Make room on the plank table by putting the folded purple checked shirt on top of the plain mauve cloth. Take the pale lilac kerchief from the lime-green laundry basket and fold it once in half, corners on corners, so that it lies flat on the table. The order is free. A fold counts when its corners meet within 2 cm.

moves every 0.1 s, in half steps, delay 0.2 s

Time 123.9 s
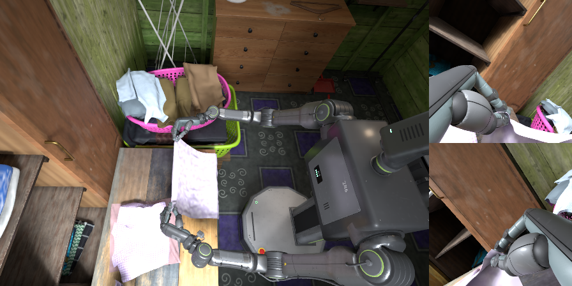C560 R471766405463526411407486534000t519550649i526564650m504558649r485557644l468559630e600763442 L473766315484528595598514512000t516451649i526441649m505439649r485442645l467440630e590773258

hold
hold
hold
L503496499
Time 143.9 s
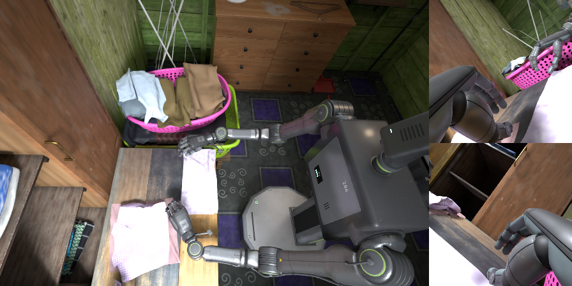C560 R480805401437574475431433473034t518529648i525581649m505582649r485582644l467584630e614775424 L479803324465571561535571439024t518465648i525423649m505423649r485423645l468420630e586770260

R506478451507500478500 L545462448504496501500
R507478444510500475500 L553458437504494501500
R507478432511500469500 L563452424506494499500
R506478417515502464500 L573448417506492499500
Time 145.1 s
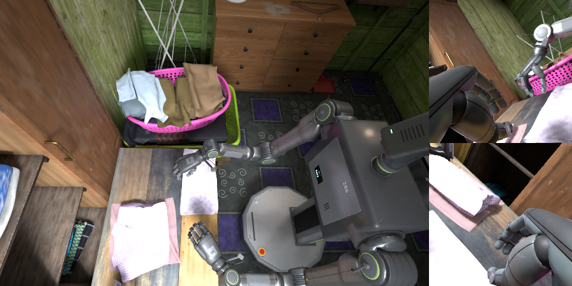C560 R482801360488599493407487466034t518530648i525581649m505582649r485582644l467584630e590774385 L510784293459567562542574447024t518465648i525423649m505423649r485423645l468420630e624782240

R492520408510502468500 L557488469503496499500
R495522439507502478500 L540492481
R496520466
R499514487 L509496497
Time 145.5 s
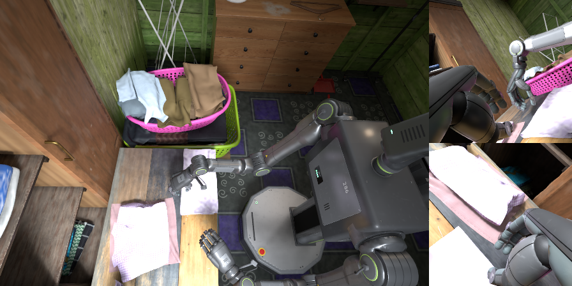C560 R482804342511599500406511467034t518530648i525581649m505582649r485582644l467584630e578767370 L521782287457567561544574450024t518465648i525423649m505423649r485423645l468420630e635782236

hold
hold
hold
hold
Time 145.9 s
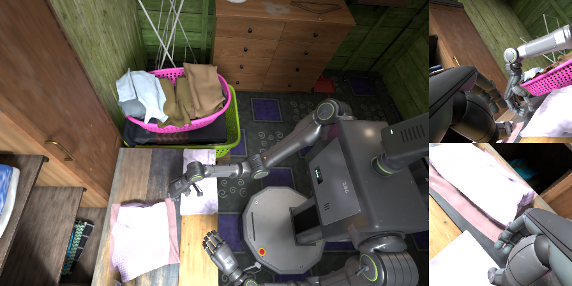C560 R481807339514599502406514468034t518530648i525581649m505582649r485582644l467584630e578766369 L523782286457567561544574450024t518465648i525423649m505423649r485423645l468420630e636782235

hold
R502498501
R501500503 L502500504
hold
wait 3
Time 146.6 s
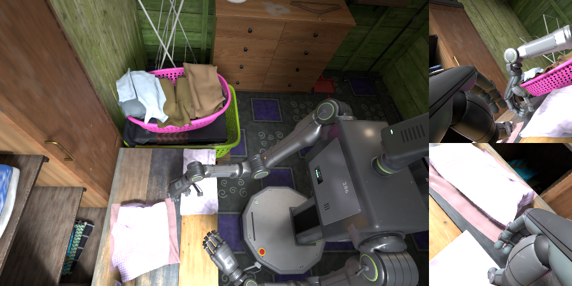C560 R481807339514599502406514468034t518530648i525581649m505582649r485582644l467584630e578766369 L523782286457566561544574450024t518465648i525423649m505423649r485423645l468420630e636782235

R502500494496498502500t500503500i500497500m500496500r500497500l500497500
R503502485492498504500t500505500i500496500m500495500r500495500l500496500
R506508470486498507500i500496500
R506512458480498508500t500503500i500499500r500498500
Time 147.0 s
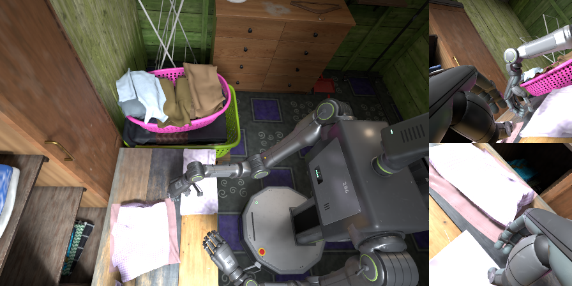C560 R481807339514599501407513467031t518531648i525580649m505579649r485580644l467582630e578766369 L523782286457567561544574450024t518465648i525423649m505423649r485423645l468420630e636782235

R508516452477498509500t500499500
R507518454479498510500t500501500i500499500
R505518465482498509500 L501498503
R504520476t500501500
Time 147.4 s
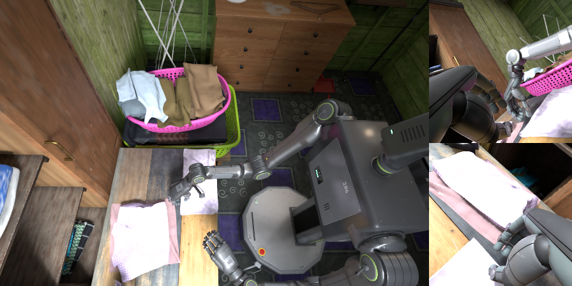C560 R482809332509599491407506465025t518534648i525578649m505577649r485577644l467580630e582768367 L523782286457567561544574450024t518465648i525423649m505423649r485423645l468420630e636782235

R502520489
R502520497496500502500
R503516499
R502512501
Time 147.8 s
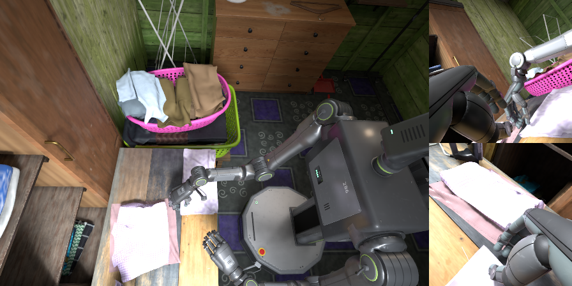C560 R482813327507599485407501464024t518535648i525576649m505577649r485577644l467580630e584769367 L523782286457567561544574450024t518465648i525423649m505423649r485423645l468420630e636782235

R502506501
hold
hold
hold
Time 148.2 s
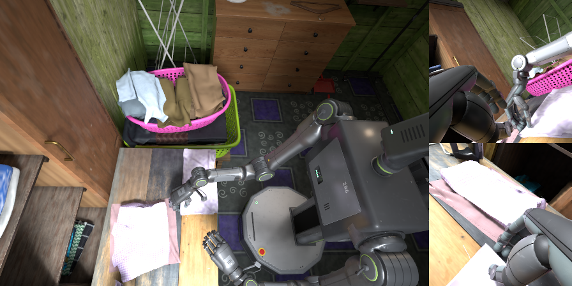C560 R482815327506598484407500464024t518535648i525576649m505577649r485577644l467580630e584769367 L523782286457567561544574450024t518465648i525423649m505423649r485423645l468420630e636782235

R500498500t500501500i500499500m500498500r500499500l500497500
R498498499t500504500i500496500m500494500r500495500l500494500
R496498499i500496500l500494500
R496498499t499504500i500496500m500494500r500495500l500494500
R496498499t499504500i500495500m500494500r500495500l500494500
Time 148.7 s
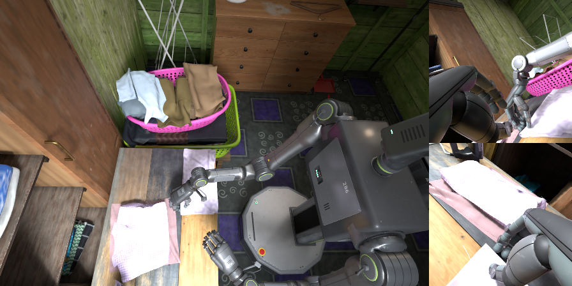C560 R482815327506598484407500464016t518538648i525573649m505572649r485573645l467575630e584769367 L523782286457567561544574450024t518465648i525423649m505423649r485423645l468420630e636782235

Rt500504500m500494500r500495500l500494500
R498498499t500504500i500495500m500494500r500495500l500494500
Rt500504500i500495500m500494500r500495500l500494500
Rt500504500i500495500m500494500r500495500l500494500
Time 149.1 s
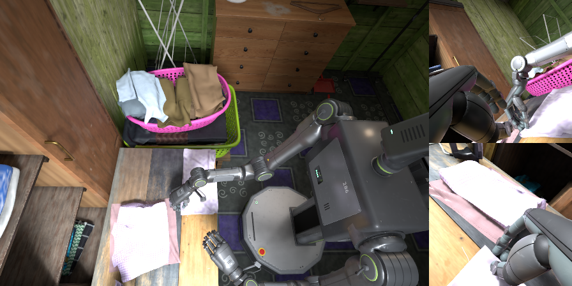C560 R481815327506598484407500464005t518543648i525568649m505564650r485567645l467567630e583768367 L523782286457567561544574450024t518465648i525423649m505423649r485423645l468420630e636782235

Rt500504500i500495500m500494499r500495500l501495499
R502498501t500505500i500495500r500495500
Rt500505500i500494499r500495500
Rt500505500l500499500
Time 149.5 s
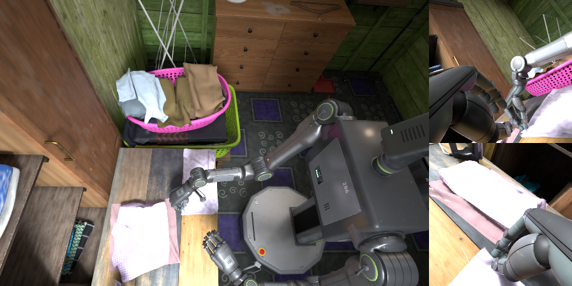C560 R481815327506598484407500464000t518547648i525562650m504557649r485561645l467560630e583768367 L523782286457567561544574450024t518465648i525423649m505423649r485423645l468420630e636782235

Rt500507500
Rt500505498
Rt501510496i499495498m501497499
Rt502514494i499492497m501496498
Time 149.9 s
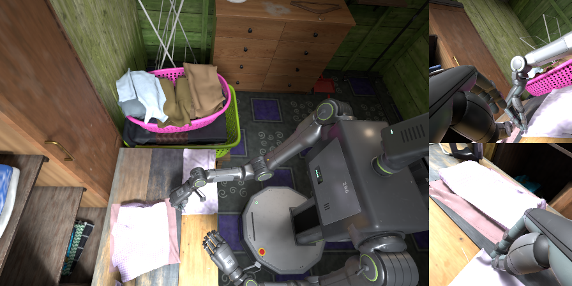C560 R481815327506598484407500464000t517549649i526561650m504558649r485557645l467560630e583768367 L523782286457567561544574450024t518465648i525423649m505423649r485423645l468420630e636782235

hold
Rt502512496
hold
Lt501499500i500498501
Lt523490499i501486502m500490503r500497500
Lt550468487i504445494m500466506r499480503l497492500
Lt556448468i505424478m500428495r496444498l492475498
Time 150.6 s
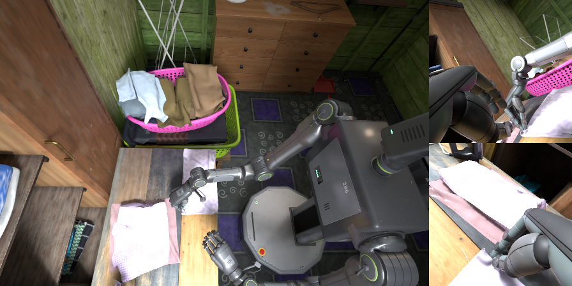C560 R481815327506598484407500464000t517551648i526560650m505557649r485557645l467560630e583768367 L523782286457567561544574450024t520465648i525421650m505423649r485423645l468420630e636782235

Lt532436452i505432467m501419478r495428484l487449484
Lt494440452i503466477m501442473r496439475l488451478
Lt487464470i501488490l494468479
Lt494490491i500496496m500488489r500488490l499487488
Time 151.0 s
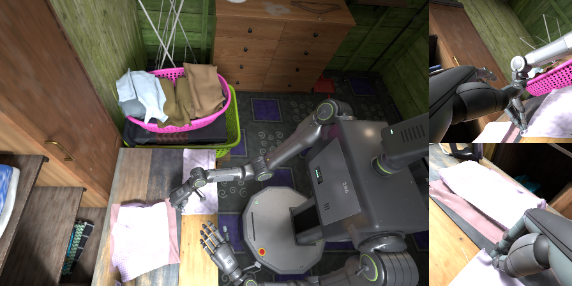C560 R481815327506598484407500464000t517551648i526560650m505557649r485557645l467560630e583768367 L523782286457566561544575450045t583401607i531338625m505338639r480354637l456378622e636782235

Lt501506506i495514513m499508506r500498497l501496496
Lt496521515i489551531m499558523r502536518l501511508
Lt482536515i490588530m500610500r505594509l508559518
Lt468547505i495589512m503604452r508608462l517590488
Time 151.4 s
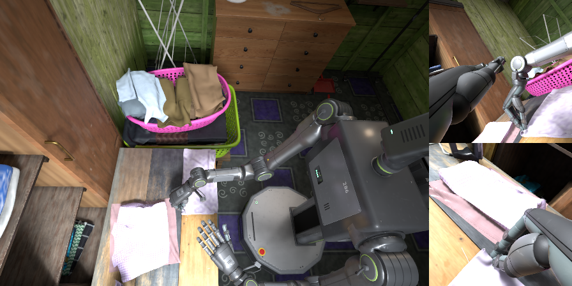C560 R481815327506598484407500464000t517551648i526561650m505557649r485557645l467560630e583768367 L523782286457566561544574450029t572383594i528342629m505331633r480337624l453358606e636782235

Lt464547495m504557445r507569438l517573455
Lt475532491m502513469r503519452l516530454
Li501507498l505504477
L502498501t495502496m500500494r500500496l501501493
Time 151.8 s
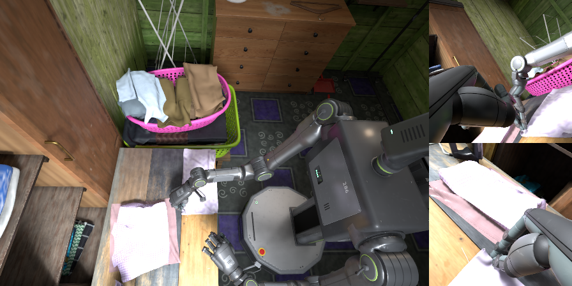C560 R481815327506598484407500464000t517551648i526561650m505557649r485557645l467560630e583768367 L523782286457567561544574450000t535438602i520439649m507448596r488452588l473453585e636782235

Lt498501498l500500496
R502494501 L503502507500502500500
R502490501 L504506512t498501499
R502482501 L505514521498504499500
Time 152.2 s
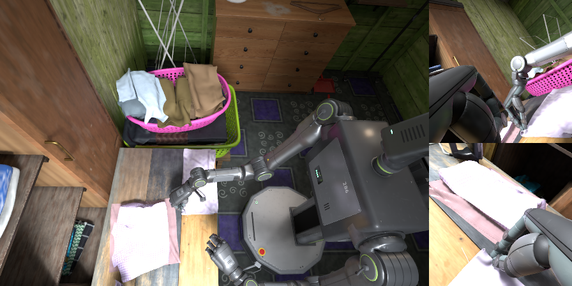C560 R481815327506598484407500464000t517551648i526561650m505557649r485557645l467560630e583768367 L523782286457567561544574450000t526447596i520443648m507448589r488452579l474454571e636782235

R502474501 L507520529498506499500
R503466502499498502500 L507528539498510499500
R508464506497496508500 L509534547498512499500
R517464511494490515500 L511544556498512499500
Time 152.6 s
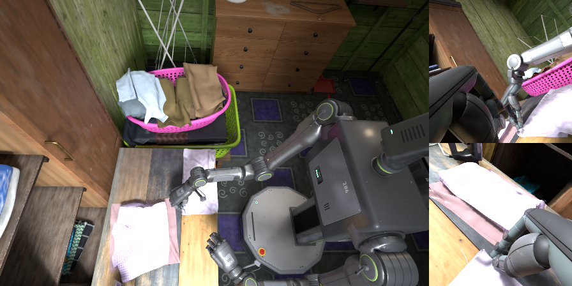C560 R481812327506599484407500464000t517551648i526561650m505557649r485557645l467560630e583768367 L524785289459567562543574448000t525448596i520443648m507448588r488452579l474454571e636783240

R527466521490486525500 L512548564497514501500
R537466527485480536500 L514556572496516499500
R545472533481476545500t501500500i499500500m500503500r500504500l500504500 L515558578496518499500
R549478531478472550500 L515558578497516498500
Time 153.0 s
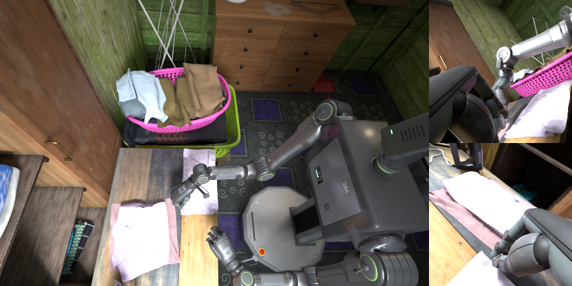C560 R483806328498598481409490459000t517551648i526561650m505557649r485557645l467560630e590772369 L525792298464568564540573445000t525448596i520443648m507448588r488452579l474454571e634784249

R550484526477472552500m500503500 L516556573498512499500
R545490519474474553500t500502499m500501500 L516552566498508499500
R542496514474476550500i500498499 L514546558
R536500507473478547500t501503499 L511540551
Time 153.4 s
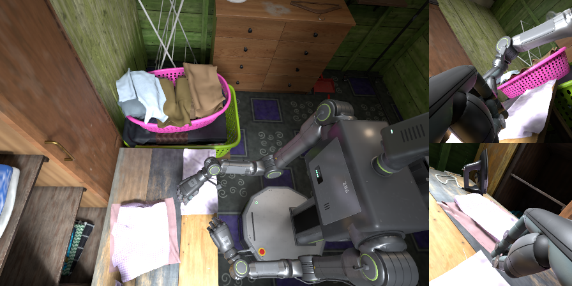C560 R489802332475591468423461449000t517549648i525562650m505561649r485561645l467563630e605779377 L528802311470569566535572441000t525448596i520443648m507448588r488452579l474454571e632784260

R530504506475482541500t501504499i500498499 L511534544500502500500
R522504503480486533500m500499500 L508526534
R517504504484490523500 L508518524
R509502501491494513500t501503499
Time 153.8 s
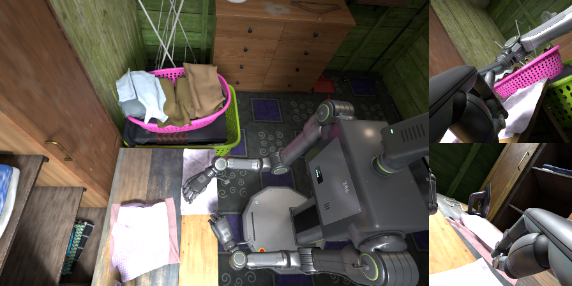C560 R494802333458577452443436448000t517550648i525562650m505561649r485561645l467563630e613781383 L529809320471569566534572440000t525448596i520443648m507448588r488452579l474454571e633783267

L504504505
L502500501
hold
hold
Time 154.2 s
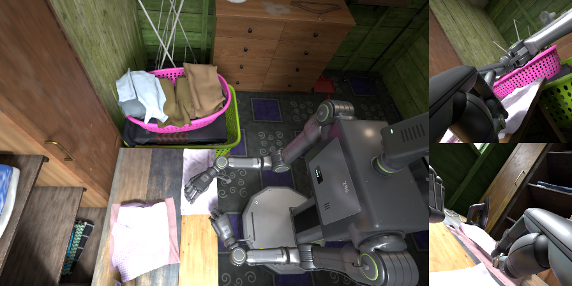C560 R495802333454571446450429450000t517550648i525562650m505560649r485561645l467563630e614782384 L530811322471569566534572440000t525448596i520443648m507448588r488452579l474454571e633783268

hold
hold
L501498498
R501498498
hold
L501498498
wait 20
Ri500498499
hold
hold
Rm500499499
hold
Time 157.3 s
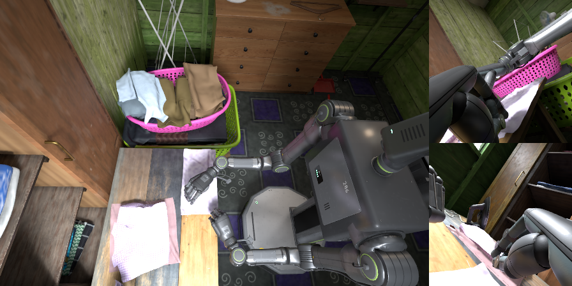C560 R495802333454571446450429450000t517550648i526562649m505560649r485561645l467563630e613782384 L530811322471569566534572440000t525448596i520443648m507448588r488452579l474454571e633783268

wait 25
L501500498
L502508501
L502516501
L501526503
L499528502
L500526500
L500518500
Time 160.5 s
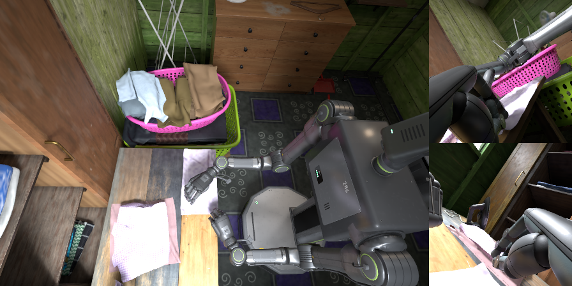C560 R495802333454571446450429450000t517550648i526562649m505560649r485561645l467563630e613782384 L530814322471569566534572440000t525448596i520443648m507448588r488452579l474454571e632783268

L498510499
L496504499
L491500499
L489498498
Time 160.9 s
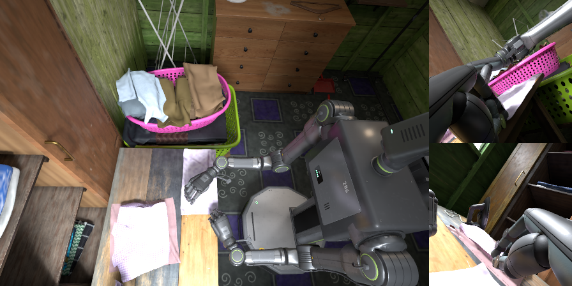C560 R495802333454571446450429450000t517550648i526562649m505560649r485561645l467563630e613782384 L529817322471569566534572440000t525448596i520443648m507448588r488452579l474454571e631783267

L489498498
L492498497
Rt501504499
L498498499
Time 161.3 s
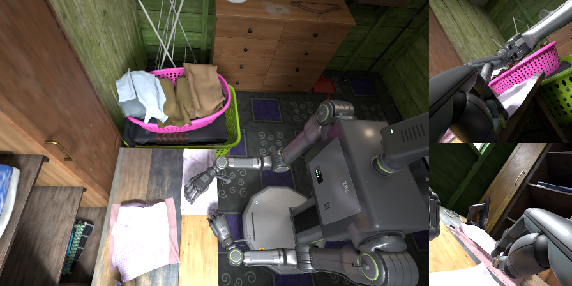C560 R495802333454571446450429450000t517550648i526562649m505560649r485561645l467563630e613782384 L528817322471569566534572440000t525448596i520443648m507448588r488452579l474454571e629783266

hold
Rt501503499
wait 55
L500498500
L498496499
L497496498
L494494498
